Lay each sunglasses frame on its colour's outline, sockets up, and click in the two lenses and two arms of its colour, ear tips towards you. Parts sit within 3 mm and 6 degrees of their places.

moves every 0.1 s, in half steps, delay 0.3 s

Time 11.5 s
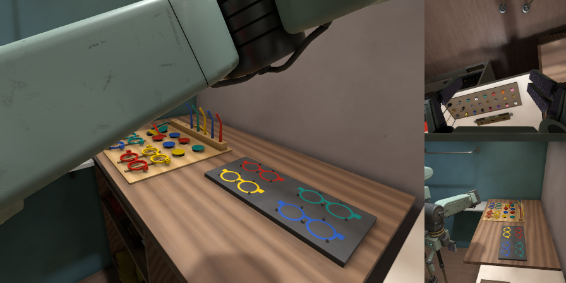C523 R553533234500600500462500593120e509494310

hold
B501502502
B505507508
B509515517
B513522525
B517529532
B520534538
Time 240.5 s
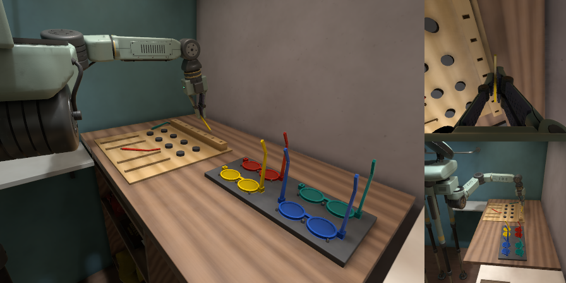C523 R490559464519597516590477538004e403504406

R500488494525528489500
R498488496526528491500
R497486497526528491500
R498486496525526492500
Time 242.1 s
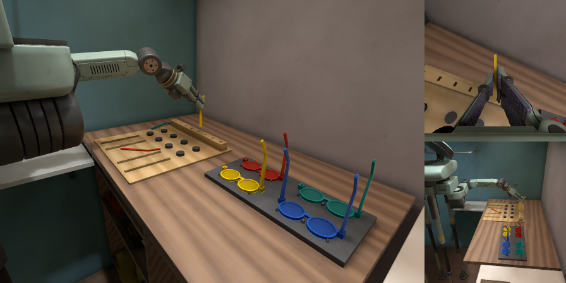C523 R489547461562560550576470442004e372520388

R498492496534514500500
R498498496528512501500
R498504496523508498500
R500510497514504499500
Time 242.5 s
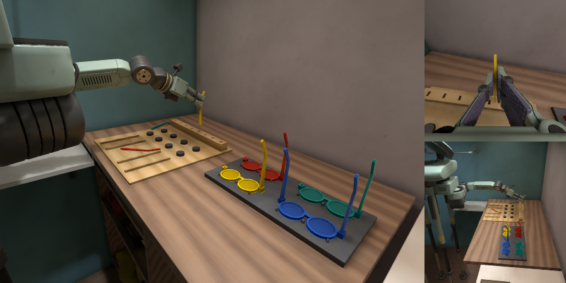C523 R489545460569545556568487428004e367527383

R500512500
hold
hold
R500500500
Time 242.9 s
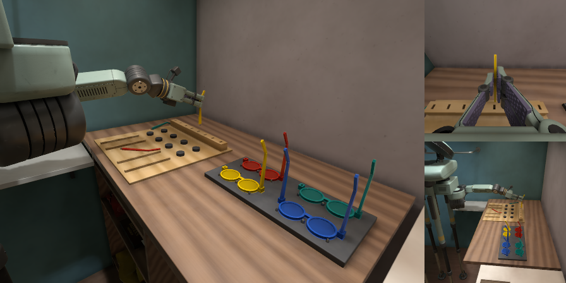C523 R489546459573535559563500422004e365534380

hold
R500502500
R495508496
R491514492500498500500
R492516494
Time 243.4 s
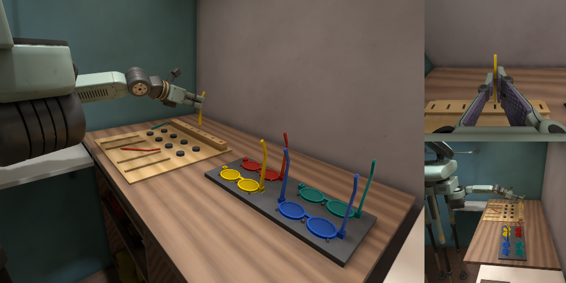C523 R489546459573535559563500422004e365534380

R498514499
R500514500
R500516500
R500514500
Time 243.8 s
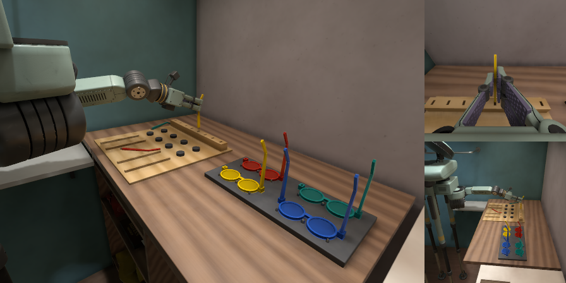C523 R488549458572535560564500423004e364538379

R499514502e500506497
R499514502e497502497
R500512500
R500510500
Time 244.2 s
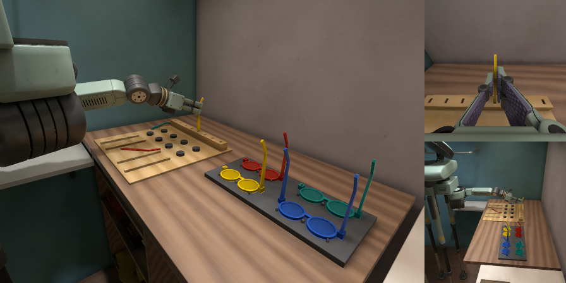C523 R487552458572535559563500423004e364540378

hold
R500500500
hold
hold
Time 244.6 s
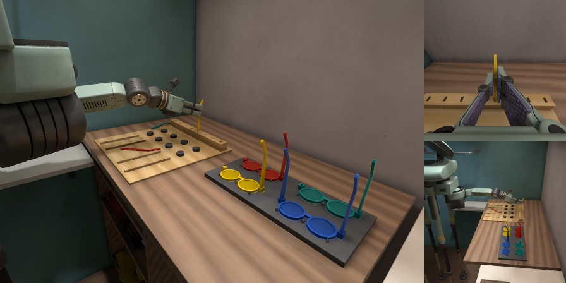C523 R487554458572535559563500423004e364540378

R500508500
R500514500
R500516500
R500512500500500500514
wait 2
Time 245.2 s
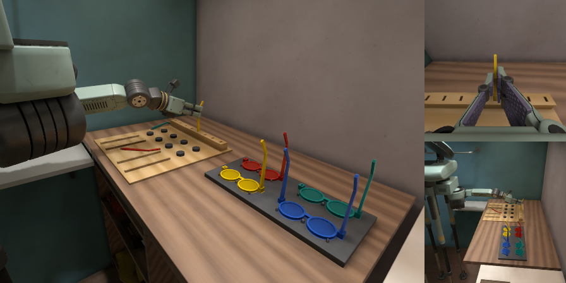C523 R488556458572535559563500423004e364543378

R500502500
hold
hold
hold
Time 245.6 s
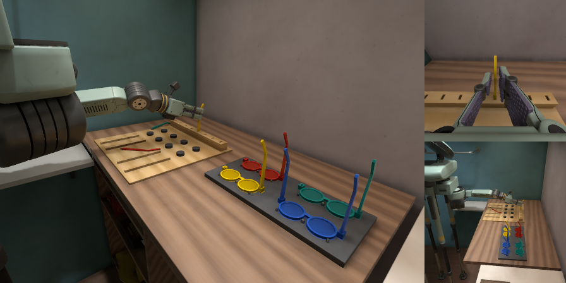C523 R488557458572535559563500423020e365543378

hold
R500500500499500502500
R500500500495500506500
R502502501488500514500
R502502501485500521500
R502504501480500527500
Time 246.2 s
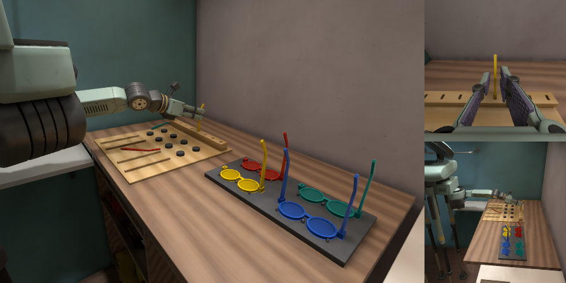C523 R488557458572536559563500423020e365541378

R502504501477500527500e530392536
R503502503475500529500
R502502501475500529500
R503502500475500529500
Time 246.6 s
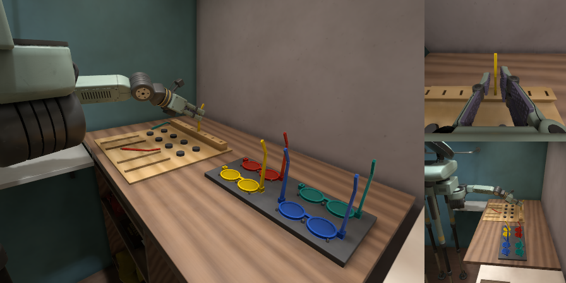C523 R488558458565554554563500423020e369522385

R503504500475500529500
R503504500477500530500
R502504501477500530500
R500502500475500529500
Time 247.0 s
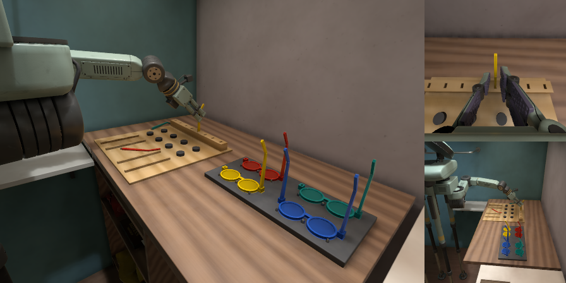C523 R488559459551575542564500423020e378507392

R500502500475500529500
R502502501475500529500
R503502500477500530500
R502502501477500530500
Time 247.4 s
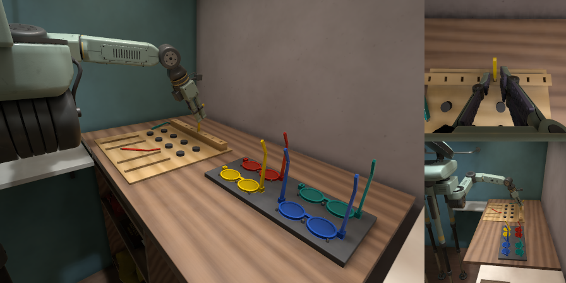C523 R488559459535589529563500423020e388501397

R502502501477500527500
R500502500478500526500
R501500498482500524500
R501500498487500518500
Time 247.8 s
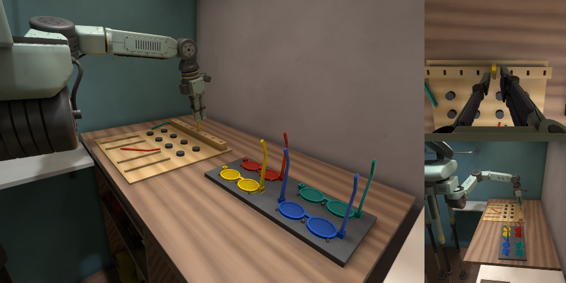C523 R489560459515598512563500422020e403497404

R500500500492500509500
hold
hold
hold
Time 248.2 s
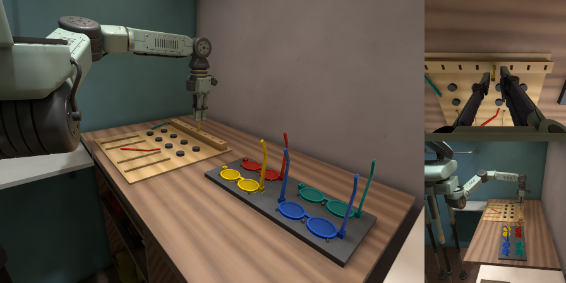C523 R489560459498600499563500422020e416496408

R499502502502498501480
R497502503
R499500502502498501500
hold
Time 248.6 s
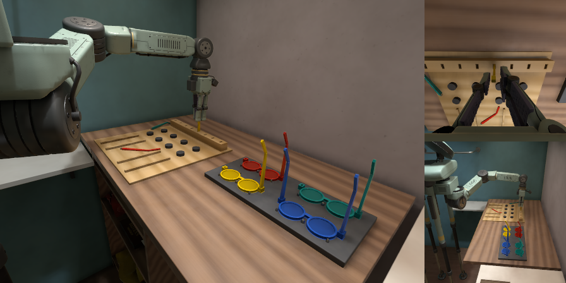C523 R489560459497600497563500422020e417497408

hold
hold
R500494500
R500486500
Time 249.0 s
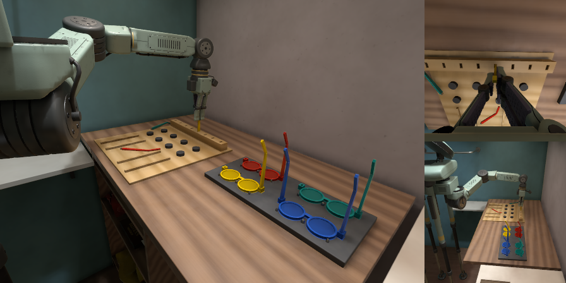C523 R489560459496600498564501423004e417496408

R502468501
R502452501
R504444498500506500500
R505448491500512500500
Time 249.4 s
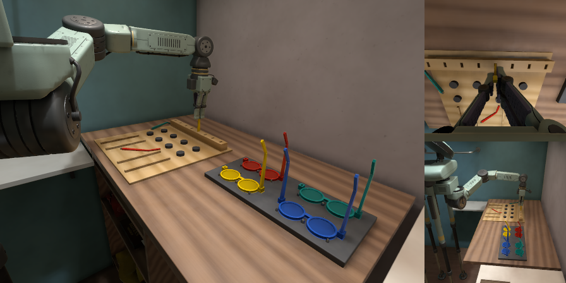C523 R489558459496600498564501423004e417496408

R507460482500524500500
R509474477498534499500
R511486472498538499500
R511492472498538499500
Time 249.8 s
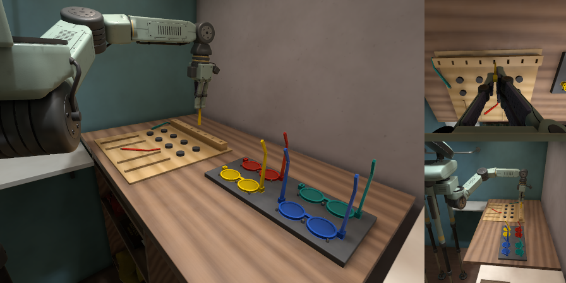C523 R490547458496600498559501419004e419491406

R511494472498540499500
R511494472498538499500
R509496471498538499500
R509498471498540499500
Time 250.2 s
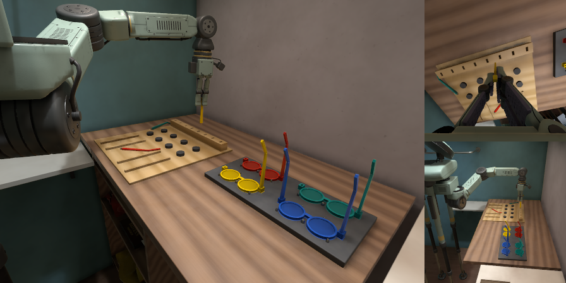C523 R492544452497600499534500406004e417490405

R509500471497540500500
R512498471497538500500
R511498472498538499500
R511500472498538499500
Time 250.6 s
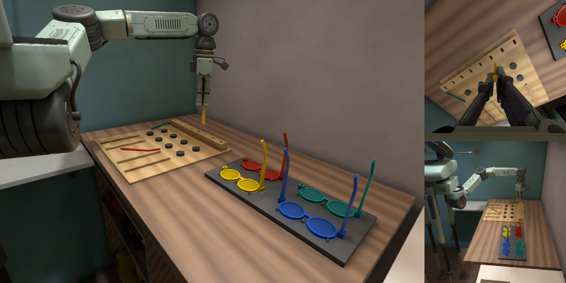C523 R494543445497600499502499400004e415491405

R511500472498538499500
R512500471498540499500
R511500472498538499500
R509500471498538499500
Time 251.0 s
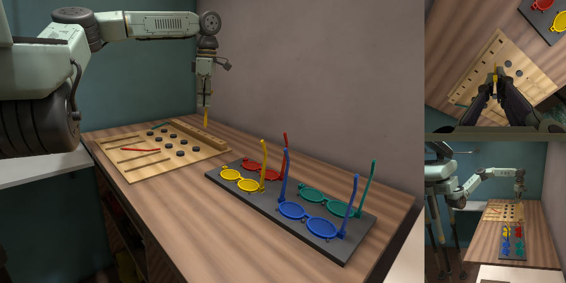C523 R496543439497600499474498403004e415492406

R509500471498538499500
R511500472498538499500
R511498472498538499500
R509500474500538500500
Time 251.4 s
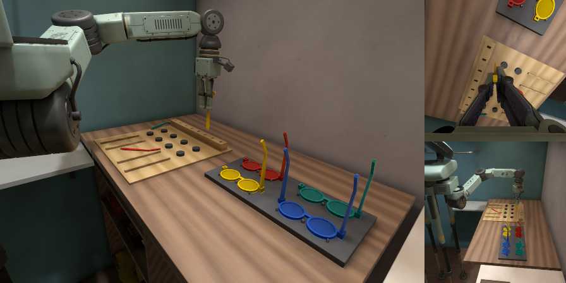C523 R498543433498600499448498415004e414493406

R509500471500540500500
R510500469498540499500
R511500472498538499500
R511500472498538499500
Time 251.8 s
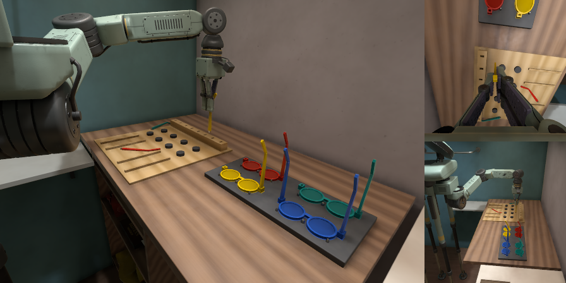C523 R500543427498600499425498434004e414495407

R511500472500538500500
R511500472500538500500
R509498471498540499500
R509498471498538499500
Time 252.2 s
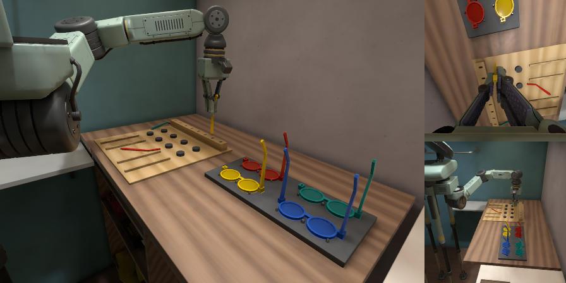C523 R502543421499600500410499457004e415497408

R511500472500538500500
R511500472500538500500
R511500472498540499500
R509500471498540499500
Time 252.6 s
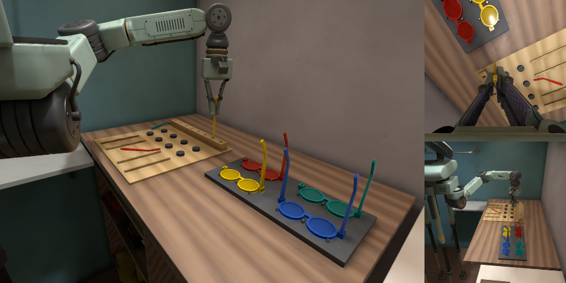C523 R504543415499600500401499485004e417498409

R511500472500538500500
R511500472500538500500
R512502471500538500500
R511502472500538500500
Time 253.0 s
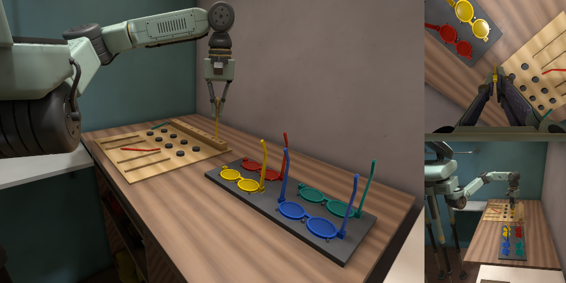C523 R506543409499600500401499510004e418500409

R509504471500540500500
R509504471498538499500e505488497
R511504472498538499500e502472491
R511506472500538500500e505486497
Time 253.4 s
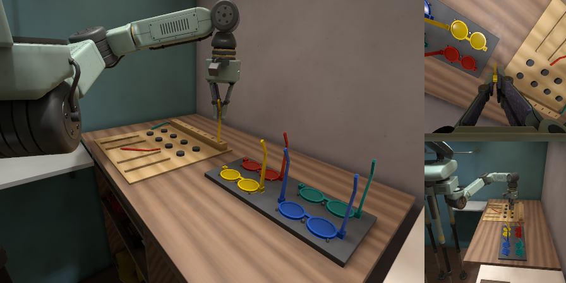C523 R509543402499600500409499542004e422502411

R511512472500538500500
R509518474500536500500
R507524480500528500500
R503528487500518497500
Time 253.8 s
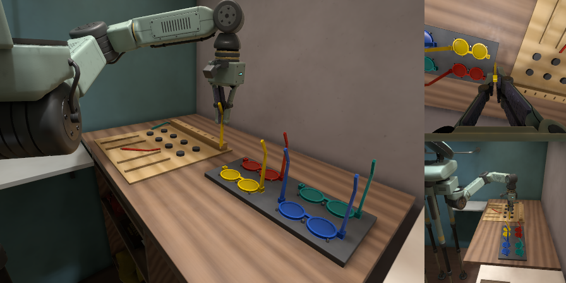C523 R511544397500600500422500563004e423499410

R502526494
R501518498500502500500
hold
hold
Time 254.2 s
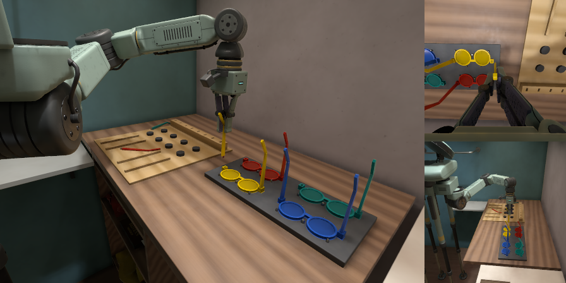C523 R512550393501600500435500576004e424504411

hold
R501500498
R504500495
R508504491
R509510489500502500500
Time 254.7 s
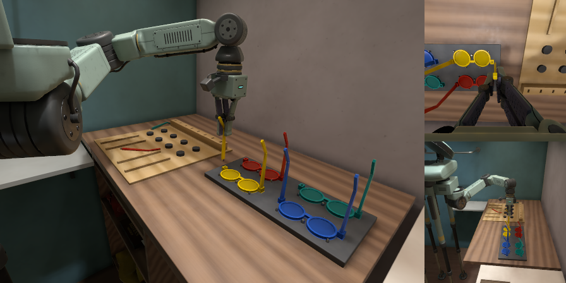C523 R512551393500600500435500576004e425504411

R506516492
R503518497
R500516500
R500514500
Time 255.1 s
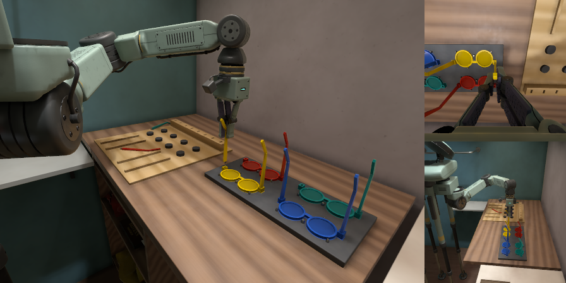C523 R514552391500600500436500577004e426504412

R500514500
R500514500
R500510500
hold
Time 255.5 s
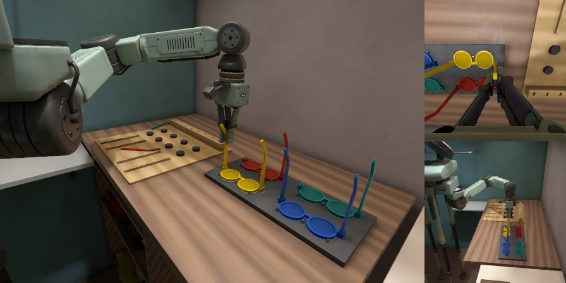C523 R514556391500600500436500577004e427506412

hold
R500510500
R500512500
R500516500
R500518500
R500522500
hold
R500524500
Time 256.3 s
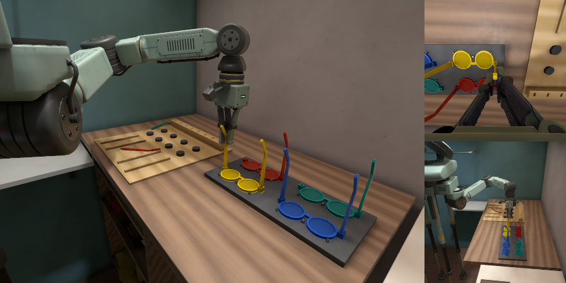C523 R514556391500600500436500577004e427506412

R498516499
R498512499
hold
hold
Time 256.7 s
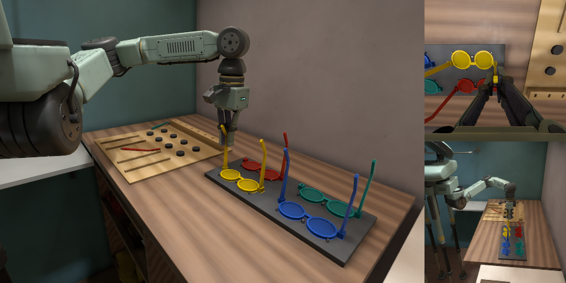C523 R514558391500600500436500577005e427507412

R498506499
R498502499
R498496499
R500492500
R500492500
R500496500
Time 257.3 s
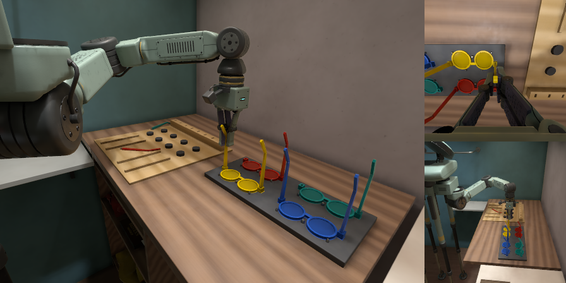C523 R514558391500600500436500577004e426507412

hold
hold
hold
R500502500
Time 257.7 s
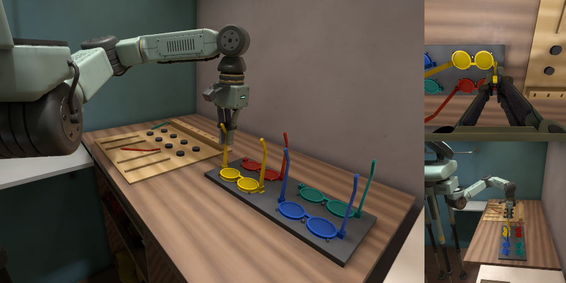C523 R514557391500600500436500577004e426506412

R503506500
R503506500
R500506500500500500514
hold
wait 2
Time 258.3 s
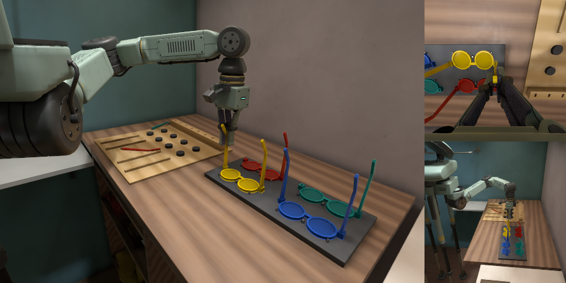C523 R514558391500600500436500577004e427507412

hold
hold
R500494500
R500484500
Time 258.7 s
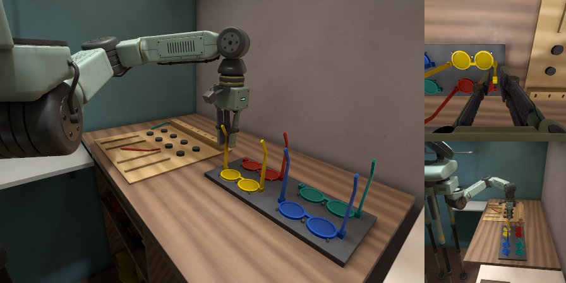C523 R514558391500600500436500577020e427507412

R500464500
R500446500
R501430498
R499426502500498500500
R488438505500488500500
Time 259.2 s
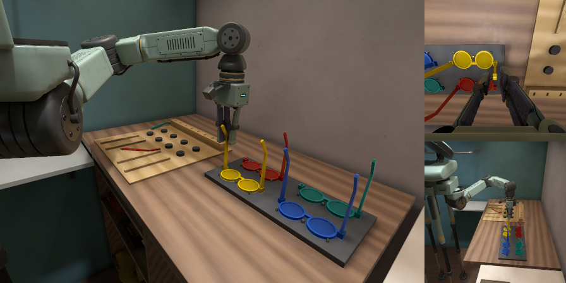C523 R514554391500600500436500577020e427505412

R475464511500476500500
R464484517500468500500
R460500519500464500500
R460508519500460500500
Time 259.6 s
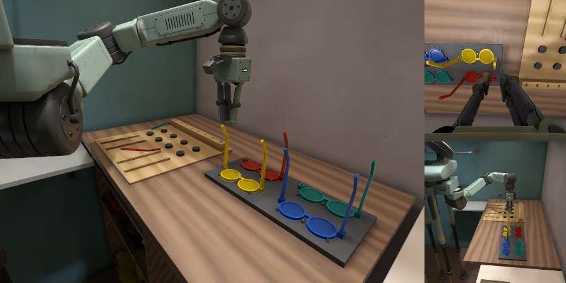C523 R512539392500600500431500573020e425497410

R460512519499460502500e454492487
R460514519499462502500e455492485
R460514519500462500500
R459514518500462500500
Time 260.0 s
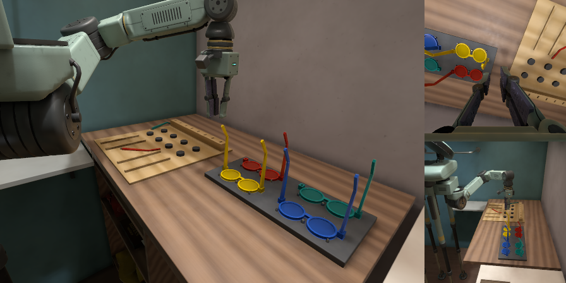C523 R504539396501600501414500551020e415496407

R458516519500460500500
R459516520500460500500
R460516519500462500500
R459516518500460500500
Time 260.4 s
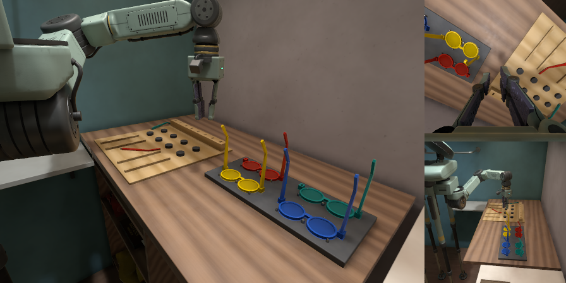C523 R495542400500600500403500524020e405496404

R459516518500460500500
R460516519500462500500
R460516519499462502500
R459516520499460502500
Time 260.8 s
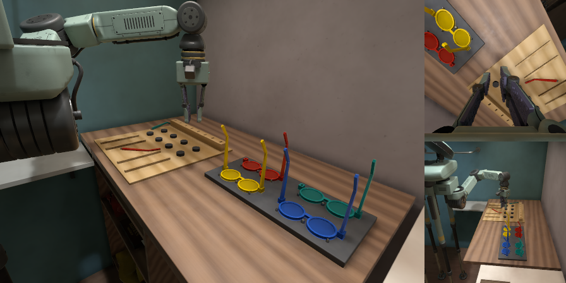C523 R488545403501600500400501499020e398496401

R458516519500460500500
R459516518500460500500
R460516519500462500500e468492473
R460516519502462501500e471492473
